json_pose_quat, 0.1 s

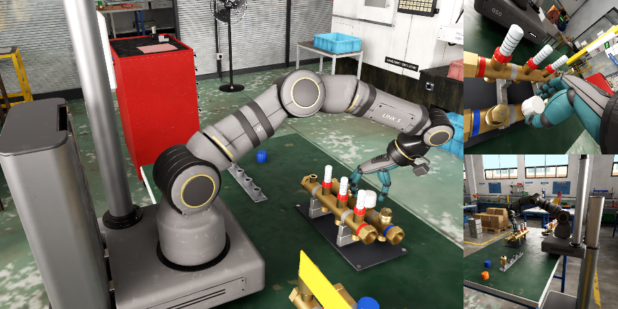R 500 4 101, 0 0 -100, -67 74 0, 44, tips 12 11 104, 20 68 106, 5 68 105. Base. Camera -75 -594 620, 32 83 -46, 93 -37 -4
{"arm": {"position": [0.500, 0.004, 0.101], "rotation": [0.001, 0.360, -0.933, -0.001], "gripper": 0.044, "thumb": [0.012, 0.011, 0.104], "index": [0.020, 0.068, 0.106], "middle": [0.005, 0.068, 0.105]}, "base": [0.000, 0.000, 0.000]}

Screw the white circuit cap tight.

{"arm": {"rotation": [0.001, 0.359, -0.933, 0.000], "gripper": 0.034, "thumb": [0.012, 0.016, 0.104], "index": [0.020, 0.063, 0.106], "middle": [0.005, 0.063, 0.105]}}
